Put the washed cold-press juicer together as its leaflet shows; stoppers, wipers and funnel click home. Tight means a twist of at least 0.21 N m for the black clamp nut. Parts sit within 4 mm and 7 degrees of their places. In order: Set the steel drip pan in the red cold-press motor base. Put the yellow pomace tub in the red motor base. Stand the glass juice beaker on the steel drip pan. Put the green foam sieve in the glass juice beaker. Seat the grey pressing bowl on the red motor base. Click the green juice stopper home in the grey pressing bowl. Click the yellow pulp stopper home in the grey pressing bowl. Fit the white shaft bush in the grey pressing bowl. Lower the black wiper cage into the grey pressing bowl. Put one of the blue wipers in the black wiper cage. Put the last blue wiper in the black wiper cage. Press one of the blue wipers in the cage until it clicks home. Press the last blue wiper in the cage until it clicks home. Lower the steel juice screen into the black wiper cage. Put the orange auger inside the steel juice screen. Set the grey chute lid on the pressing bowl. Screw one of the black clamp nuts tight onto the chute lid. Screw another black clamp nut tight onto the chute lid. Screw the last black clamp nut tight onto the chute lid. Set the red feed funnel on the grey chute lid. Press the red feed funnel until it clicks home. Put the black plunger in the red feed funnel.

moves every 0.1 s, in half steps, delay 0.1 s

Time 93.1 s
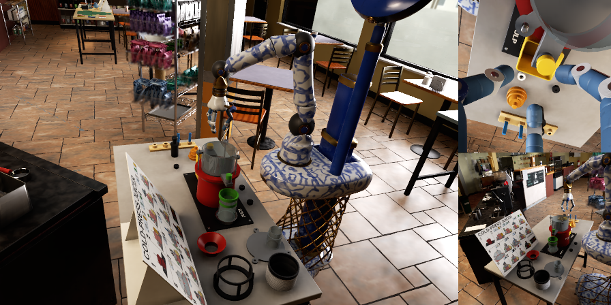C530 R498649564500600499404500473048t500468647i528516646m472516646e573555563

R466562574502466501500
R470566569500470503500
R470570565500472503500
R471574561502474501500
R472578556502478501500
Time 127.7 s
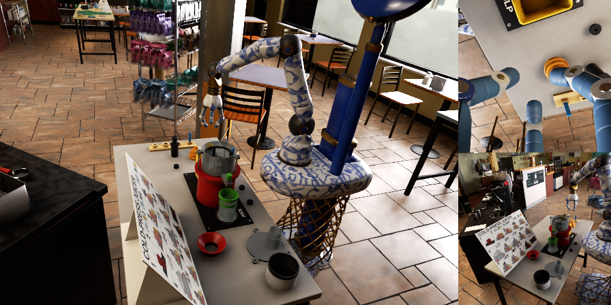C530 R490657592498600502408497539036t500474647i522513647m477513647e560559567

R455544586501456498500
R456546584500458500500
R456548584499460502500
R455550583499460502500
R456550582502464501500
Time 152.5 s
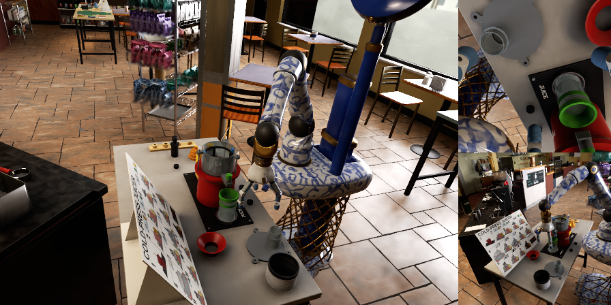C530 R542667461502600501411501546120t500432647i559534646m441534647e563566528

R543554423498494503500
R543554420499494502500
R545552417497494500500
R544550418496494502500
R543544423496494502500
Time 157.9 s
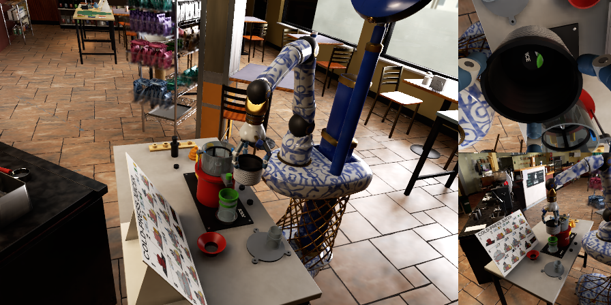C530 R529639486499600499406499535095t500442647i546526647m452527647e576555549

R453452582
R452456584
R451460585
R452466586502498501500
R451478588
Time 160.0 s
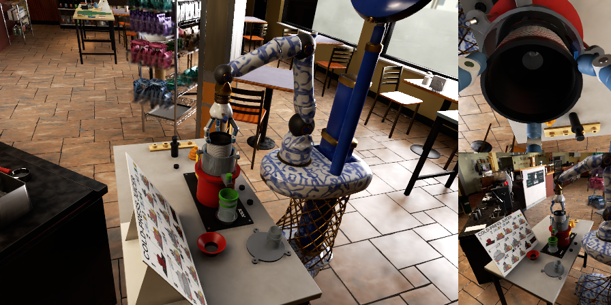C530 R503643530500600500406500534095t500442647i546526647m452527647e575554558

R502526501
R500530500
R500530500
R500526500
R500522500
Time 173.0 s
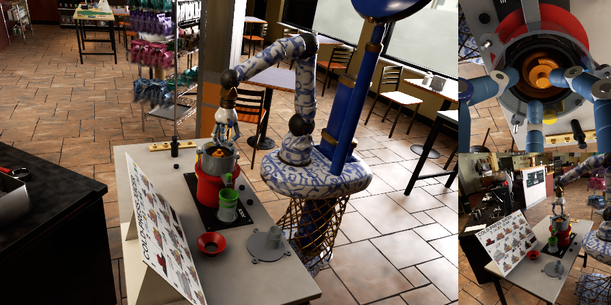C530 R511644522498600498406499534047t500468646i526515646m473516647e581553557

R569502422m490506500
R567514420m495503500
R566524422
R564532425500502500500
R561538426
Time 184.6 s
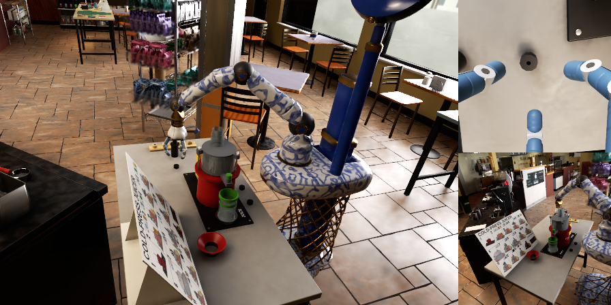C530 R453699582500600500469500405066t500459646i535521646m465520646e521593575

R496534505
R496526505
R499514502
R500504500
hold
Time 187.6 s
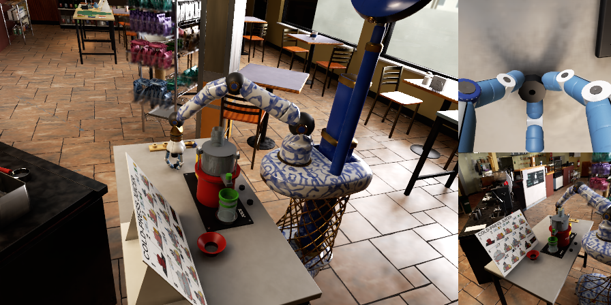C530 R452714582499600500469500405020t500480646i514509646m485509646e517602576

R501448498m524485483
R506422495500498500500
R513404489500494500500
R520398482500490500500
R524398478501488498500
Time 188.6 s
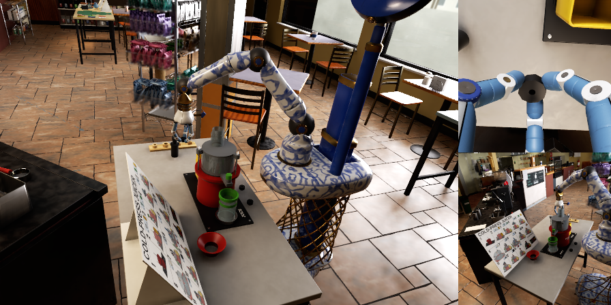C530 R463669573498600501491500400020t500480646i514508646m485509646e537574571

R546412457500460497500
R548416454500454497500
R552418451500450497500
R556422449500446497500
R559428446498440499500
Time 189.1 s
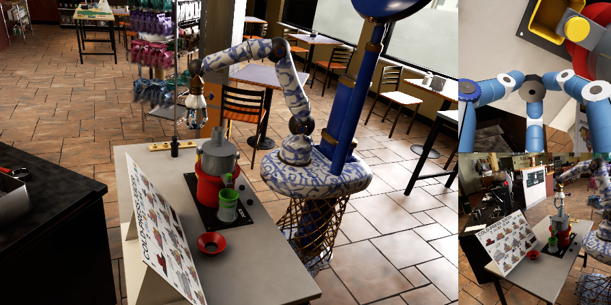C530 R477645560499600501533501405020t500480646i514508646m485509646e554562568

R561434443498436499500
R562440441501432498500
R562452441501432498500
R563462440500432497500
R567474438500430497500
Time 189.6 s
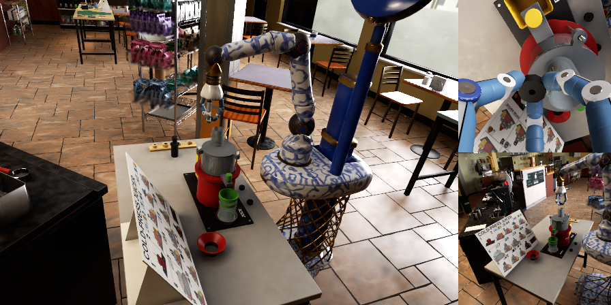C530 R494629545498600501581502442020t500480646i514508646m485509646e572555563

R569488436498432499500
R572506434498436499500t500521489i477485484m522483484
R572526434500440497500
R565550441500450497500
R556566447498462499500
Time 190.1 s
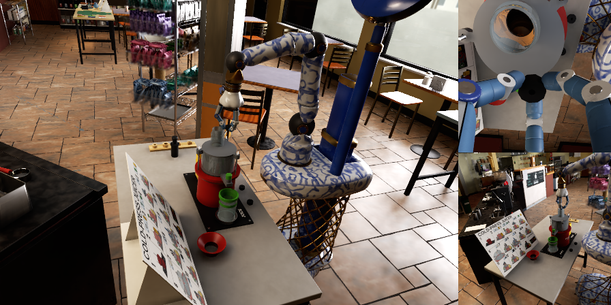C530 R515633525499600500600501503020t500480646i514508646m485508646e588553559

R545568458500474500500
R532558473500484500500
R515534486498492499500
R505510496
R500500500
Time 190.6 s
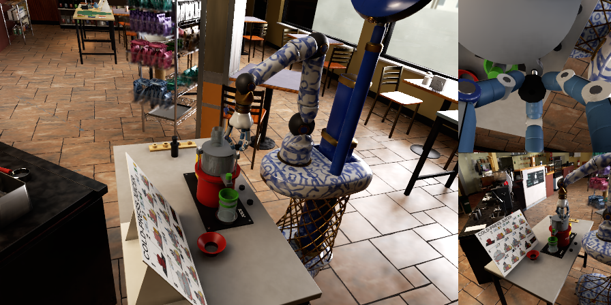C530 R523645519500600500598500518020t500480646i514508646m485508646e587553558

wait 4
R497498500
hold
hold
hold
R503510502500500503500
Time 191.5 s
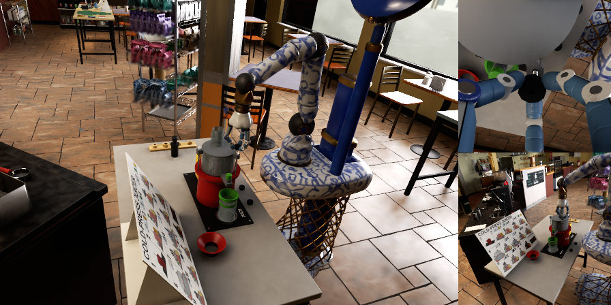C530 R522645519500600500598500517020t500480646i514508646m485508646e587553558

R505520504t500521488i478484484
R505524504
R502522501
R500514500
hold
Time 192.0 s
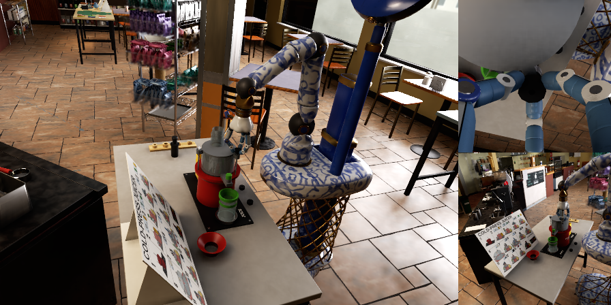C530 R523650519498600500598502517020t500480646i515508646m485508646e586553558

R500502500
hold
R500502500500506500500
R500502500500544500500m521483485
R500502500500584500500
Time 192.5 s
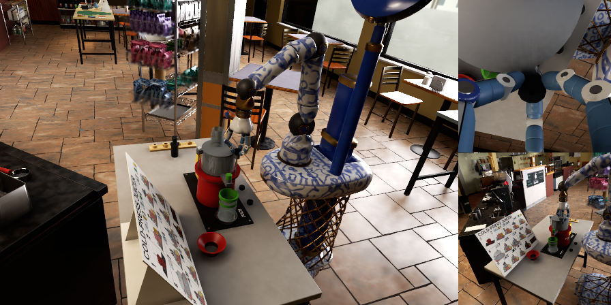C530 R523650519498600500600502503020t500480646i515508646m485508646e586553558

R499502502499602502500
R499502502497608500500
R499502502498608499500
R498502503498606499500
R499502504500606500500
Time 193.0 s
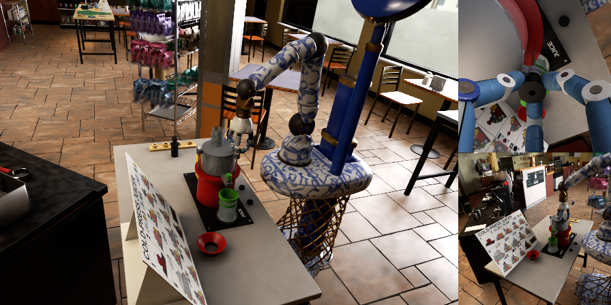C530 R523650519498600500566501425020t500480645i514508646m485509646e587553558

R499502504500608500500
R499502504498608499500i478484485m522482484
R501502506498608499500
R501502506500608500500
R501502506500606500500
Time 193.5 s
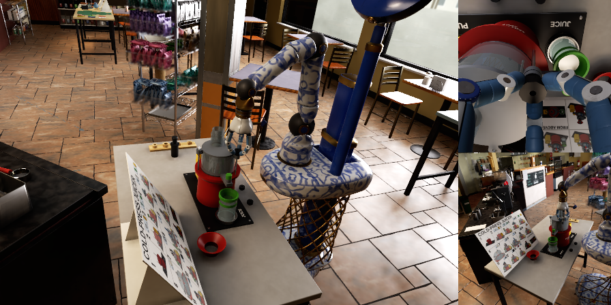C530 R523650518498600500472499404020t500481645i514509646m484509646e586553558

R503502507498608499500
R503502507498608499500
R504502505500608500500
R504502505500608500500
R504502505498608499500
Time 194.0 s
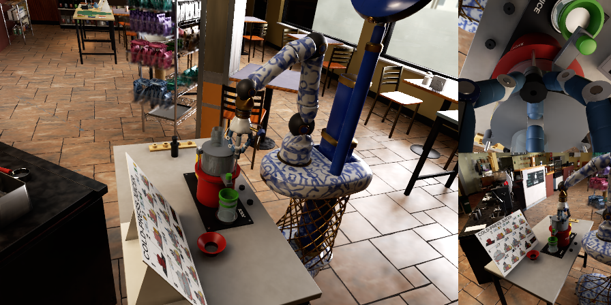C530 R522650518497600500404497473020t500481645i515509646m485510646e586553558

R506502505498608499500
R506502505498608499500
R505502504498608499500
R506502502498608499500i476484483m520480484
R506502502500606500500
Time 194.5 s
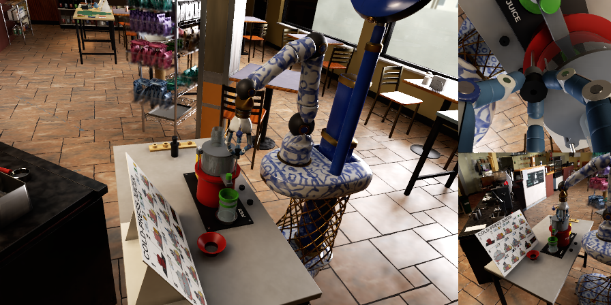C530 R522650519497600500426498567020t500481645i516508646m486510646e586553558

R506502502498608499500
R504502501498606499500
R504502501498606499500t500520490m518480485
R503502500498608499500
R503502500498608499500
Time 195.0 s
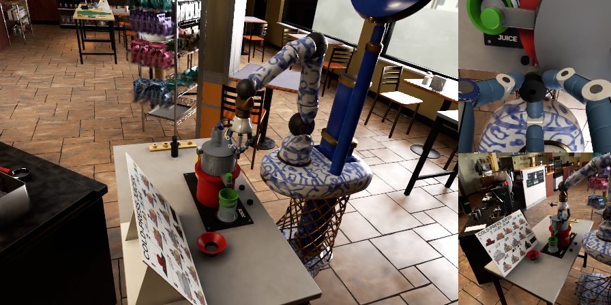C530 R523651519498600500517501599020t500480645i516507646m486508645e586553558

R504502498500600500500
R501502498500562500500i477486484
R501502498500522500500
hold
hold
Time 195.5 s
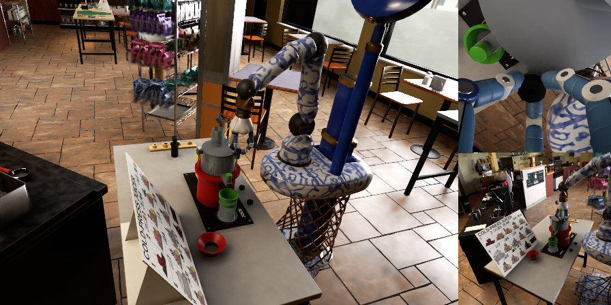C530 R523651519498600500568502573020t500480646i515507646m485508645e587553558

Rt500516492i482489489m516488490
R501502498500490500500t500506498i494496497m505495497
R498500496501452498500t500499500i501500500m499500500
R496498495501412498500t500499500i501500500m499500500
R498500496501396498500t500498500i501500500m499500500
R500500497501392498500t500497500i501500500m499500500
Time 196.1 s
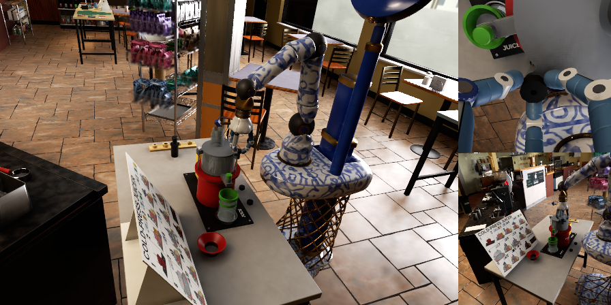C530 R523650519498600500520500598025t500478646i517509647m482509646e586553558

R500500500500392500500t500498500i501500499m500501499
R500500500500394500500t500501500
R500500500501392498500
R500500500501392498500
R500498500500394500500
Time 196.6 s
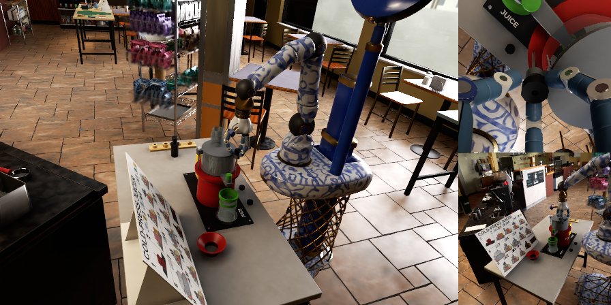C530 R523651519499600500434499575027t500478646i518510646m481510646e585553558

R500498500500394500500
R500500500501394498500
R500500500501392498500
R500500500500392500500
R500500500500394500500
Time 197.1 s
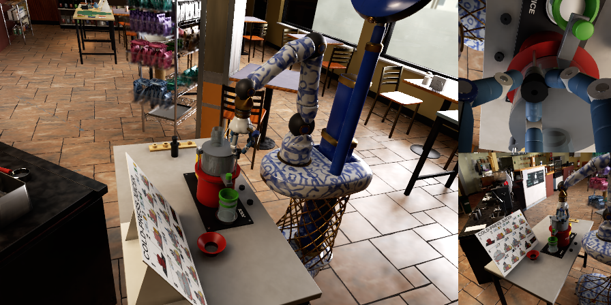C530 R523650519499600500402499483027t500478646i519510646m481510645e585553558

R500500500500394500500
R500500500500392500500
R500500500502392501500
R500500500502392501500
R500500500501394498500
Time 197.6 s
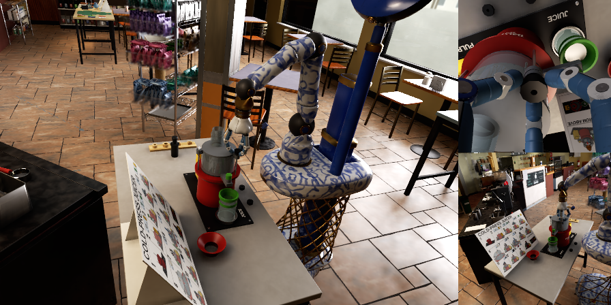C530 R523650519498600500473499404027t500478646i519510646m482510645e586553558

R500500500501394498500
R500500500500392500500
R500498500500392500500
R500498500500394500500i499499500
R500500500500392500500
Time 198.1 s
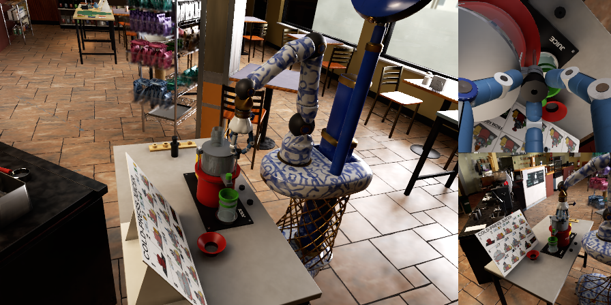C530 R523650519499600500560500420027t500478646i519510646m482510645e585553558

R500500500500392500500i501500500m499501500
R499500502500394500500
R499500502500394500500
R500500500500400500500t500499500i501501500m499501500
R500500500499438502500i501502501m499501501
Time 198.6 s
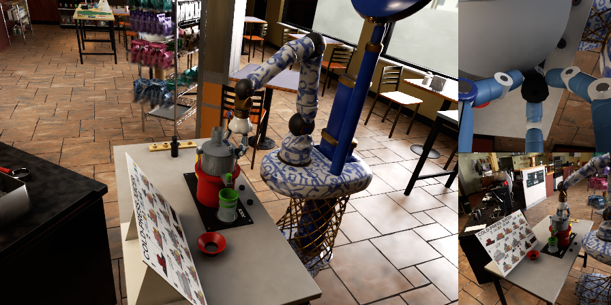C530 R523650519500600500599500517028t500478646i520510646m481511645e585553558

hold
R500498500500498500500
Rt500499500i501501500m499500500
R500500500t500499501m499501500
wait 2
R500500500500502500500t500505500i496498500m504498500
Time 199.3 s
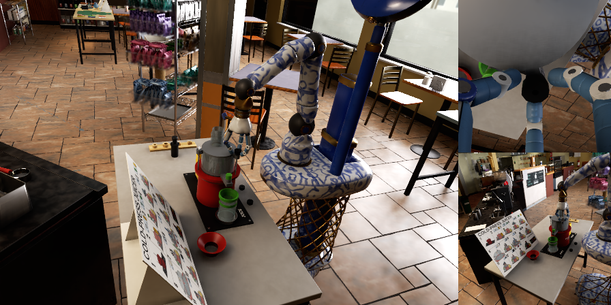C530 R522650519499600499597501526032t500476647i521512646m479512646e585553558

R500500500500504500500
R500500500500504500500t500506500i496498500
R500500500500504500500t500505500i499500500m504498500
R500500500500506500500t500500499m504498500
R500500500500516500500t500503498i496497498m503498498
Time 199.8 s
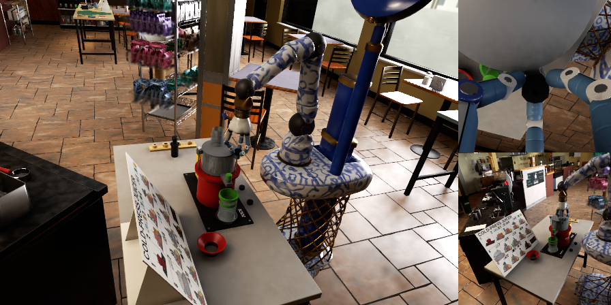C530 R522650519499600499597501523025t500481647i519511647m482510647e585553558

R502500501500550500500t500508496i489494495m508495495
R500500500500586500500t500511496i487492494m510493494
R500500500500604500500i487493494m510492495
R500498500500606500500t500512495i486493493m511491494
R500498500500606500500t500513494i484492492m513490493
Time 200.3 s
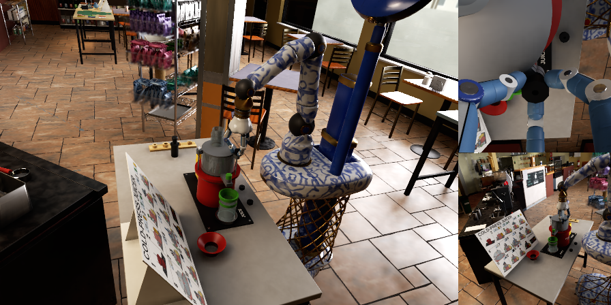C530 R522651519499600499590501457022t500482646i517510646m484510646e585553558

R500500500500606500500m514490492
R500498500500606500500i484491492
R500498500498608499500
R500500500498606499500
R500498500500606500500
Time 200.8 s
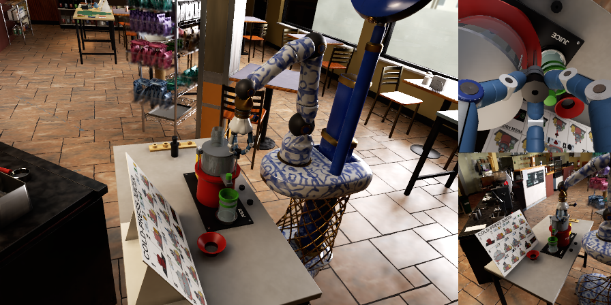C530 R522651519499600500522500402021t500482646i517510646m485510646e585553558

R501498498500606500500
R501500498500606500500m513489492
R500498500500606500500
R500498500498608499500
R500500500498606499500
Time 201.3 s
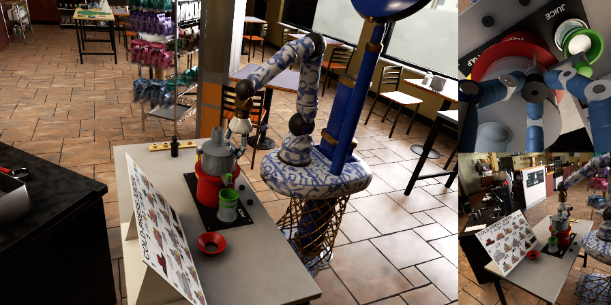C530 R523651519499600500429499429021t500482646i517510646m484510646e585553558

R498500499500606500500
R498498499500606500500
R500498500500606500500
R500500500500606500500
R500500500500606500500
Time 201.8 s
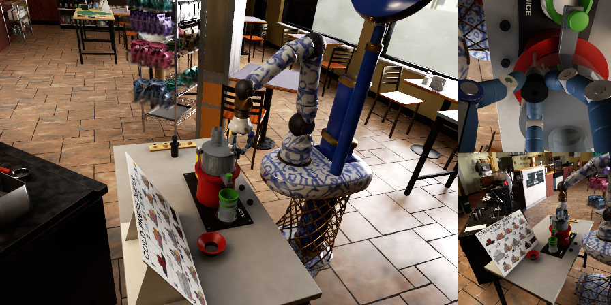C530 R523651519500600500403500522021t500482646i516510646m484509646e585553558

R500498500500606500500
R500498500502606501500
R500500500502606501500
R498500499499606502500
R498498499500606500500
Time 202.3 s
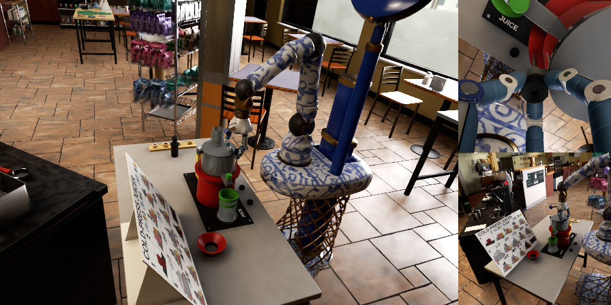C530 R523651519499600500467500594021t500482646i516510646m484509646e585553558

R500498500500608500500i486490492m513489492
R500500500500608500500
R500498500500600500500
R498498499500562500500
hold
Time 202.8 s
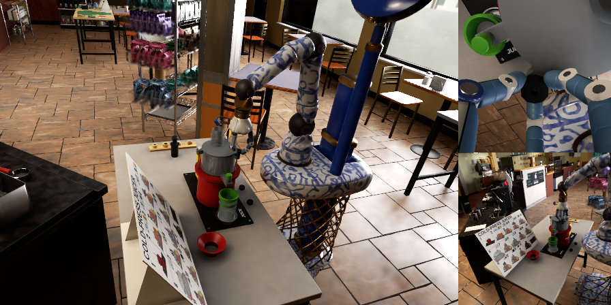C530 R523651519499600499561501579021t500482646i517510646m484509646e585553558

hold
hold
Rt500507497i493495496m507494496
R500498500500488500500t500499500i499500500m501500500
R500498500500450500500i501500500m499500500
R500498500500414500500t500498500i501500500m499501500
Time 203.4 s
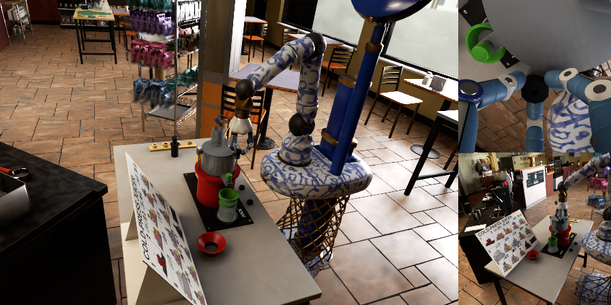C530 R523651519499600499566501575023t500481647i517510646m483510646e585553558

R498498499500396500500t500498500i502500500m499501500
R499498502500394500500t500498500i502501500m498502500
R499500502500392500500t500497500i502501500m498502500
R500500500500394500500m498502499
R500500500500392500500t500498500m499500500
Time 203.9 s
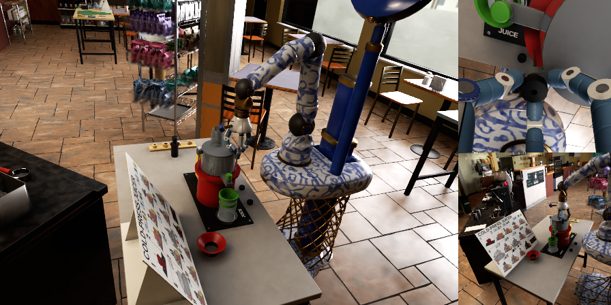C530 R522650519499600500469500595030t500477647i520511647m480512646e585553558

R500500500500392500500i501501500
R500500500500392500500
R500498500500392500500
R500498500500392500500
R500500500500392500500
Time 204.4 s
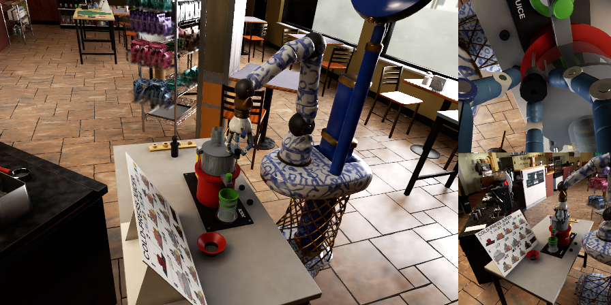C530 R522650519499600500403499523032t500476647i521512647m479512646e585553558

R500500500500394500500
R500500500500394500500
R500500500500392500500
R500500500500392500500
R500500500500392500500
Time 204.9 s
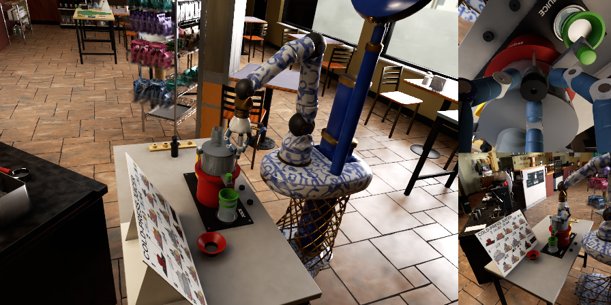C530 R522650519499600499429499429032t500476647i521512647m479512646e585553558

R500500500500392500500
R500500500500394500500
R500498500502394501500
R500498500502392501500
R500500500500392500500
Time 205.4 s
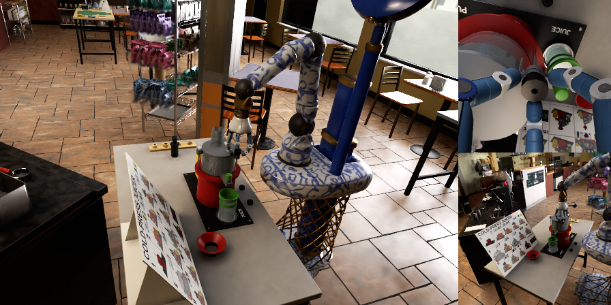C530 R522650519499600500513500401032t500476647i521512647m479512646e585553558

R500500500500394500500
R500500500500394500500
R502500501500394500500
R500500500500394500500
R500498500500392500500
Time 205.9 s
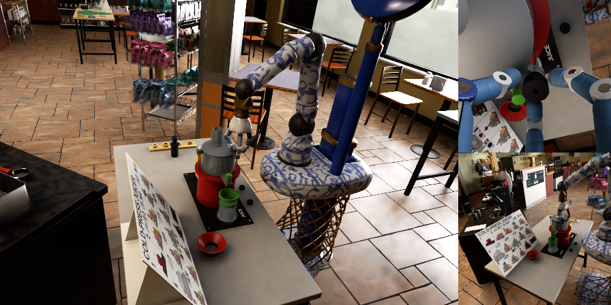C530 R522650519499600500591500459032t500476647i521512647m479512646e585553558

R500500500500400500500
R499500502500438500500
hold
hold
R500500500499500502500
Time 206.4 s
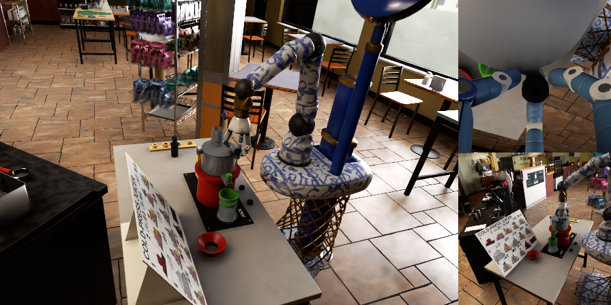C530 R522650519500600500597501526032t500476647i521512647m479512646e585553558

hold
hold
hold
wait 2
R503500500
hold
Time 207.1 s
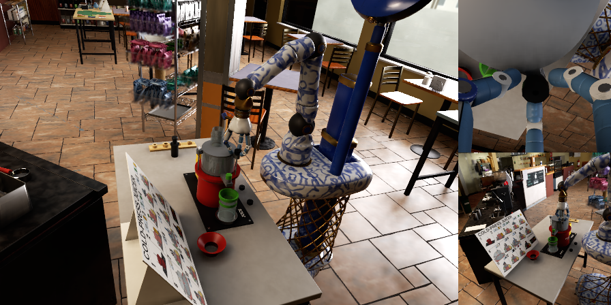C530 R522650519499600499597501526032t500476647i521512647m479512646e585553558

hold
hold
R500500500500502500500t500506500i496497500m504498500
R500500500500504500500
R500500500501504498500t500506500i496497500m504498500
R500498500501506498500t500501500i499500500m504498500
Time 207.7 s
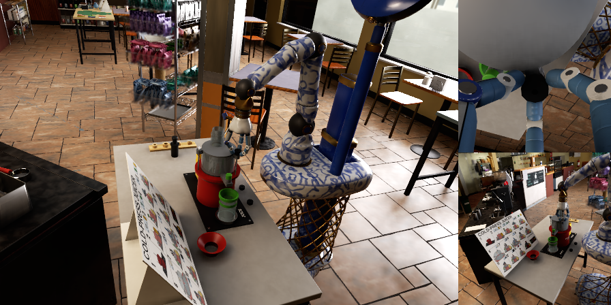C530 R523650519499600499597501524025t500480647i519511647m482510647e585553558

R500500500500506500500m504498500
R500500500499514502500t500505498i494497498m504498498
R499500502500550500500t500510495i488493494m509494495
R499500502500588500500t500512495i486492493m510493494
R500500500500604500500m511492493
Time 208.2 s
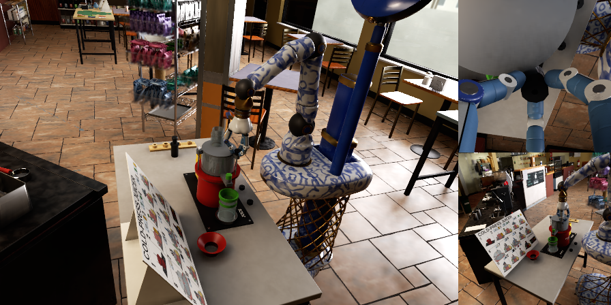C530 R522651519499600500600501496022t500482647i517510647m484510646e585553558

R500498500500606500500t500512495i485491492m512491493
R500498500500606500500t500513494i484491491m514490492
R500498500500604500500t500514494i483490491
R500498500500606500500m514489492
R500498500498606499500
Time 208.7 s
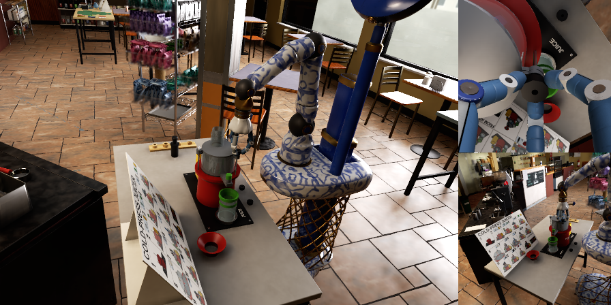C530 R522651519499600500550500414021t500482647i517510646m485510646e585553558

R500498500498606499500
R500498500500606500500
R500498500500606500500
R500498500500608500500
R500498500500606500500
